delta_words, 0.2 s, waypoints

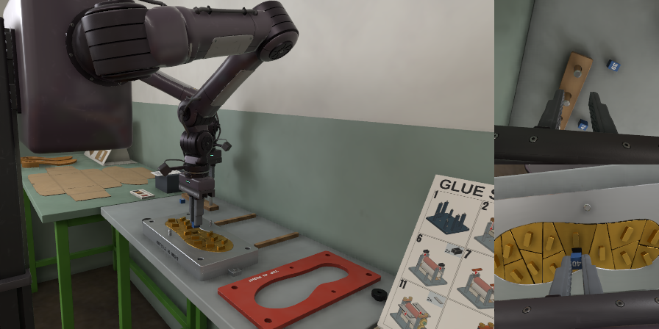R -126 326 900, 0 100 0, -60 0 80, 13. L -136 311 1233, 0 100 0, -61 0 -79, 32. Base. Camera 399, 1 19 98, 100 -3 0

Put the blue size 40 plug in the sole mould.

R left 1 down 21 tipaway 0 close 13 L right 17 down 38 near 12 B500500500
